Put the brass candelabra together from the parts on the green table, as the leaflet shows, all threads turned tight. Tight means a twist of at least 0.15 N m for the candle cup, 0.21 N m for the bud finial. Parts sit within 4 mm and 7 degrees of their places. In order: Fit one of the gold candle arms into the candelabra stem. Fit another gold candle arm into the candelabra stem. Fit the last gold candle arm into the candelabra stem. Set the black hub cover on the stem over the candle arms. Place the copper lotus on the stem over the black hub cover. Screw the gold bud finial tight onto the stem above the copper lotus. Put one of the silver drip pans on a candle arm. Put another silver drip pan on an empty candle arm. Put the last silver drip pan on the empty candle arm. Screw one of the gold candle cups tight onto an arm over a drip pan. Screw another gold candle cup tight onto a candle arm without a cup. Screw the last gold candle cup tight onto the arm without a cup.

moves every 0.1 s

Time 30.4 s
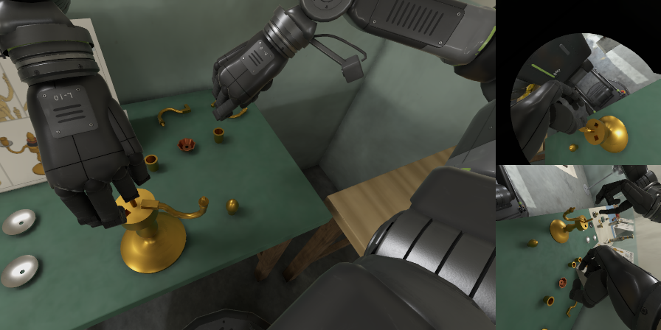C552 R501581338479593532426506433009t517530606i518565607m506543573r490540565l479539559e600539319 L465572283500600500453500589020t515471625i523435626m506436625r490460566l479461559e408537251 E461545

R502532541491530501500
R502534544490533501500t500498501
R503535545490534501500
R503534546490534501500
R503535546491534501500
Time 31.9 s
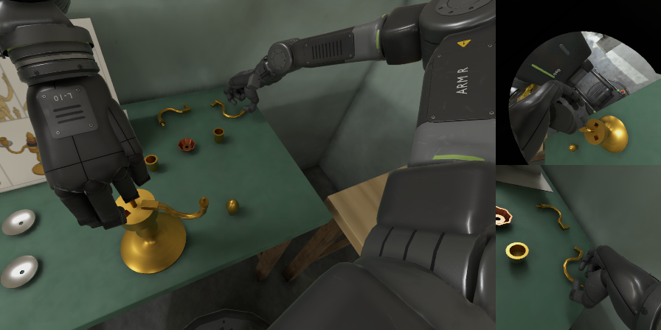C552 R506623391500600500418500558011t517528607i518566608m506543574r490540566l478539560e576535332 L465572283500600500454500589020t515471625i523435626m506436625r490460566l479461559e408537250 E461545

hold
hold
hold
R500501499
R500505499
R500510499
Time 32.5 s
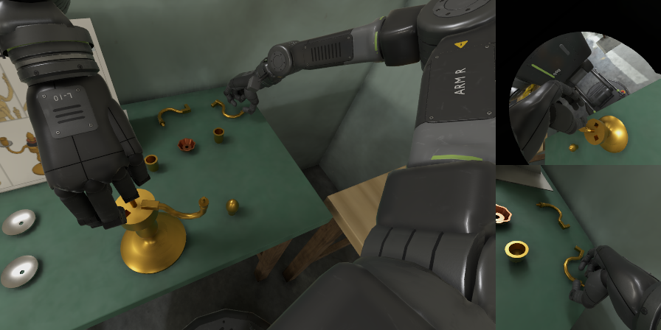C552 R506624391500600500418500558011t517528607i518566608m506543574r490540566l478539560e576536333 L465572283500600500453500589020t515471625i523435626m506436625r490460566l479461559e408537250 E461545

R500512499
R500513499
R500512499t500503500i500497500
R500509498500500499500t500505500i500495500
R500505499i500495500
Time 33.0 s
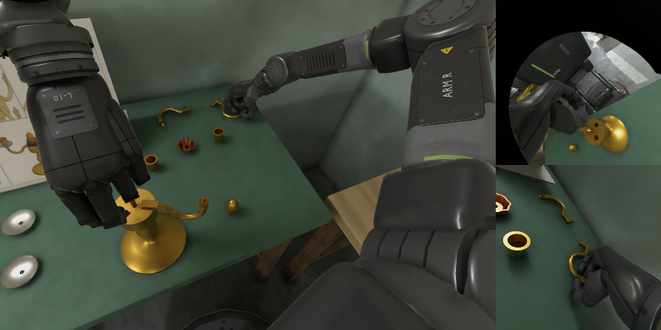C552 R506630391500600500418500558006t517532607i518562608m506543574r490540566l478539560e574539334 L465572283500600500453500589020t515471625i523435626m506436625r490460566l479461559e408537250 E461545

R500502499i501495500
Ri500495500
R500500498t500496500i500495500
Ri500495500
Ri500495500
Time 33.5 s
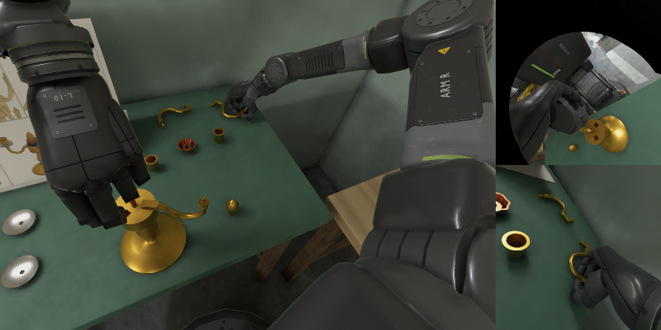C552 R506631391500600500418500558005t517530607i519556608m506543574r490540566l478539560e574539335 L465572283500600500453500589020t515471625i523435626m506436625r490460566l479461559e408537250 E461545

Ri500495500
Rt501504499i501498499r500500499l500500499
Rt501511496i501493495m500500498r500500497l501500498
Rt502517492i503488491m500500497l501500497
Rt502516491i503486490m500500497r500500497
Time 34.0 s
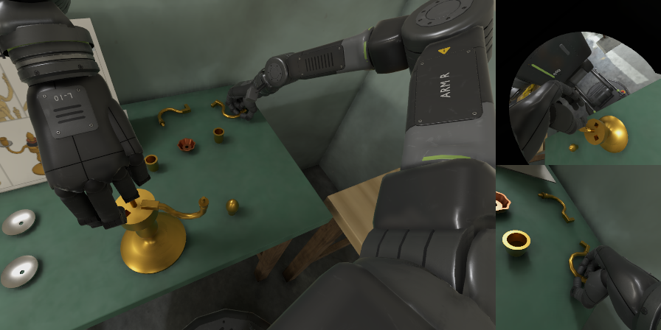C552 R506631391500600500418500558000t518534606i519553607m506543572r490540564l479539558e574539335 L465572283500600500453500589020t515471625i523435626m506436625r490460566l479461559e408537250 E461545

Rt502516491i504484490m500500497r500500497l501500497
Rt501515492m500500497r500500497
Rm500500497r500500497l501501498
Rm500500497r500500497l500500498
hold
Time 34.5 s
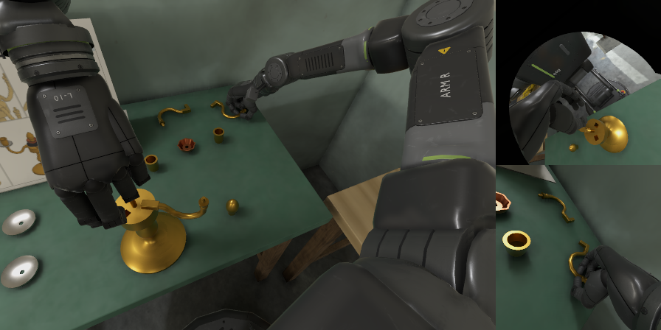C552 R506631391500600500418500558000t518535606i519553607m507543568r490540560l479539554e574539335 L465572283500600500454500589020t515471625i523435626m506436625r490460566l479461559e408537250 E461545

R500499497500501500500m500500497r500501497l500500498
R500499494500504500500
R500499490501507500500
R500499486501510500500m500501498r499501499l500501499
R500500483500512500500
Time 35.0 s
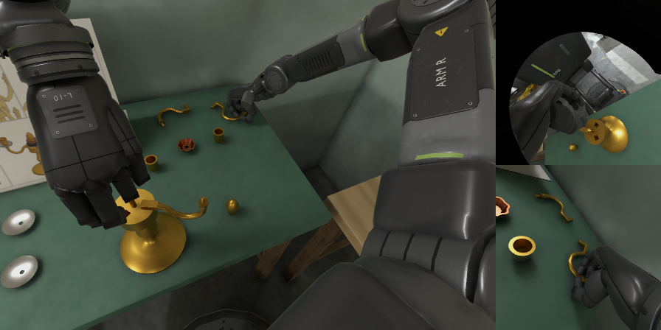C552 R506631388500600500425500566000t517535606i519553607m507544564r490541557l479540552e568531334 L465572283500600500453500589020t515471625i523435626m506436625r490460566l479461559e408537250 E461545

R501499482499513500500
R502499484500512500500m500501499r500502499l500501499
R502498488500509499500e462481494
R502498493501506499500e483493497
R501499496
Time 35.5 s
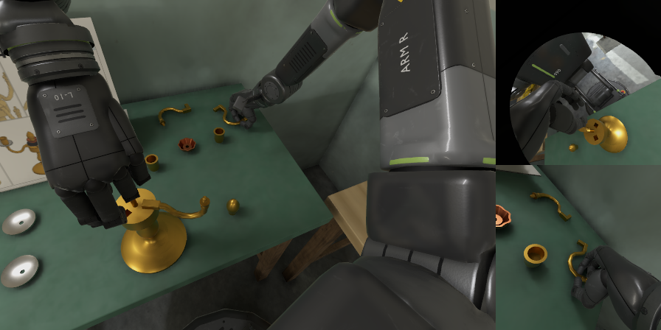C552 R507631382500600500436500577000t517535606i519553607m507545563r490543556l478541551e548517331 L465572283500600500453500589020t515471625i523435626m506436625r490460566l479461559e409537250 E461545

hold
hold
hold
hold
hold
R500494499t501508496i502491495
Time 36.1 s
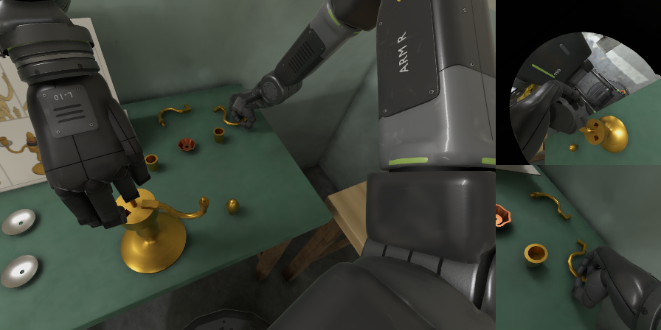C552 R507631382500600500436500577000t517535606i519553607m507545563r490543556l478541551e547516331 L465572283500600500454500589020t515471625i523435626m506436625r490460566l479461559e408537250 E461545

R500491499t501500500i500499500
R500491499t500499500i500501500
Rt500498500i500501499
Rt500498499i500501499
Rt500496500i499505499m500499502r500499501l500499501
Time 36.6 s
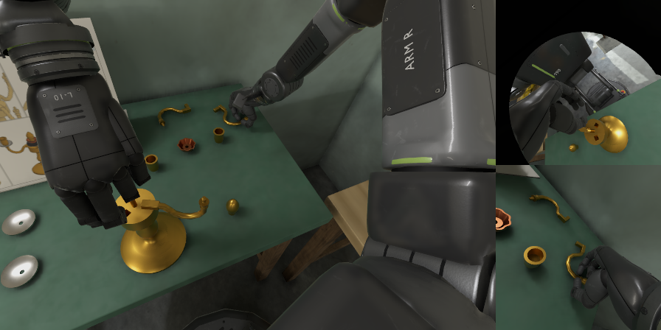C552 R507629382501600500436500577002t517532606i519555607m507545563r490543556l478541551e548515330 L465572283500600500454500589020t515471625i523435626m506436625r490460566l479461559e408537250 E461545

Rt500493501i499511500m500499505r500499502l501498503
Rt500496500m500499506r500498506l501498505
Rt500499500m500500506r500499504
R500497498m500500506r500497504
R500494498t501501500m500500505r500498503l500500502
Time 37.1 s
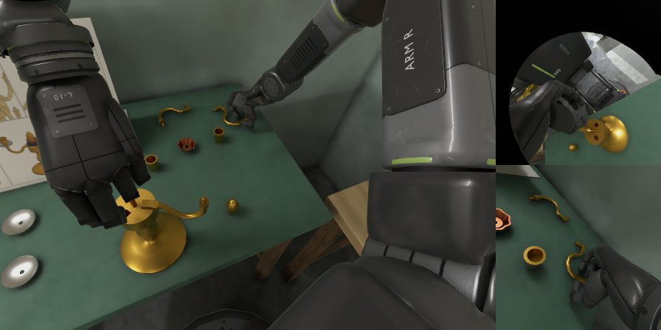C552 R507628382500600500436500577012t517528606i518565607m507544570r490541561l479539556e548515330 L465572283500600500453500589020t515471625i523435626m506436625r490460566l479461559e408537250 E461545

R499490499r500499503
R499485499l500500502
R500481499
R500480499r500501501l501500502
R500482499r500501501
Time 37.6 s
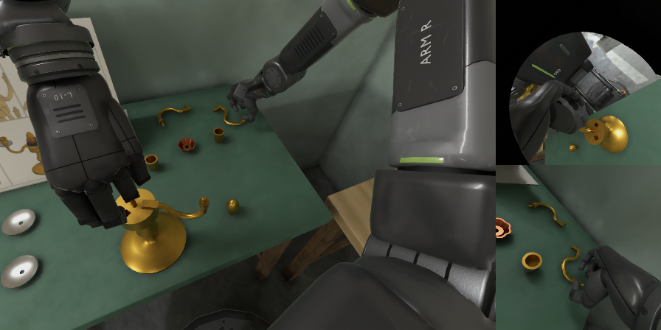C552 R507622382500600501436500577012t518528606i518566607m507544574r490540565l479539558e550511327 L465572283500600500453500589020t515471625i523435626m506436625r490460566l479461559e408537250 E461545

R500487498r500501501l500500501
R500491498r500500501
hold
hold
hold
B500500499
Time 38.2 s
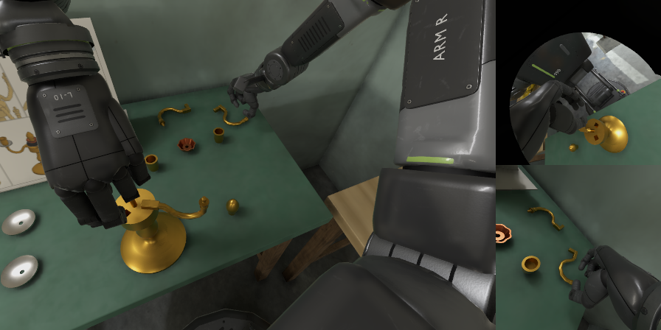C552 R507618382500600500436500577011t518528606i518566607m507544574r490540566l478539559e552509326 L465572283500600500453500589020t515471625i523435626m506436625r490460566l479461559e408537250 E461545

B500500490
B500500473
B500500454
B499501442
B499501438
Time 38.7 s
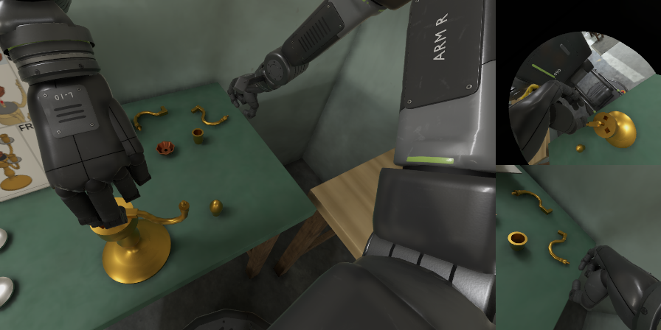C552 R507618382501600500436500577011t518528606i518566607m507544574r490540566l478539559e555509325 L466572283500600500454500589020t515471625i523435626m506436625r490460566l479461559e410537253 E461545

B499500441
R499498498500500500500 B500500452
B500500469
hold
hold
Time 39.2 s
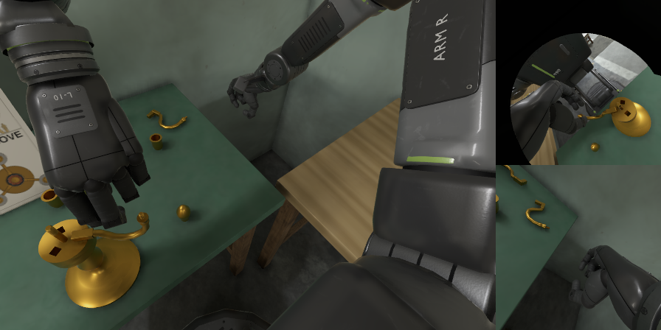C552 R507619382500600500436500577011t518528606i518566607m507544574r490540566l478539559e552509326 L465572283500600500454500589020t515471625i523435626m506436625r490460566l479461559e408537250 E461545

R499498499
hold
hold
hold
hold
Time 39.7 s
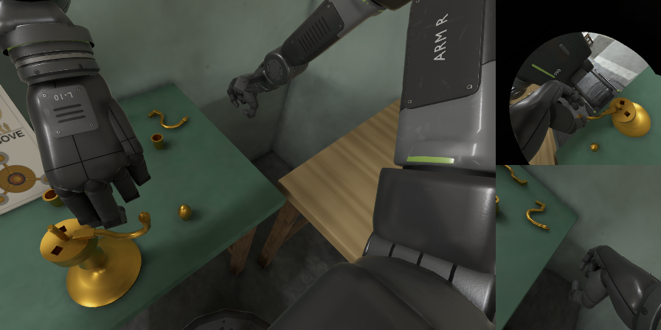C552 R507618382500600500436500577011t518528606i518566607m507544574r490540566l478539559e552509326 L465572283500600500453500589020t515471625i523435626m506436625r490460566l479461559e408537250 E461545

hold
R494498498500499500500
R488499497500497500500
R476499495500494500500
R469500494500492500500
R468500494500492500500
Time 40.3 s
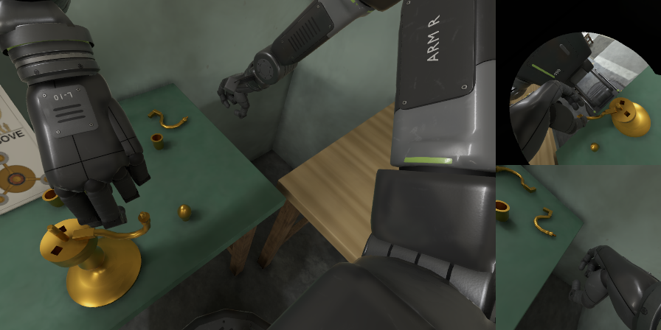C552 R499619381500600500431500572011t518528606i518566607m507544574r490540566l478539559e549510327 L465572283500600500454500589020t515471625i523435626m506436625r490460566l479461559e408537250 E461545

R474500495500494500500
R479500495500495500500
R480500496501495501500e497508506
R480501496501495501500e499511507
R474502495500494500500e500514508
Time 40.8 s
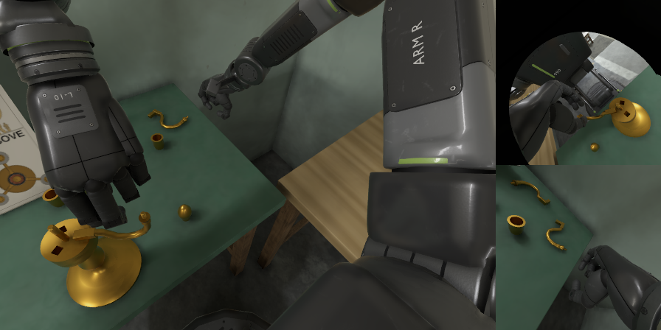C552 R488620379500600500424500565011t518528606i518566607m507544574r490540566l478539559e546514330 L465572283500600500453500589020t515471625i523435626m506436625r490460566l479461559e408537250 E461545

R461503493500491500500e501526514
R451505490500489500500e504537518
R453504492500489500500e501538517
R463503494500491501500e499533513
R474501495500493501500e495522508
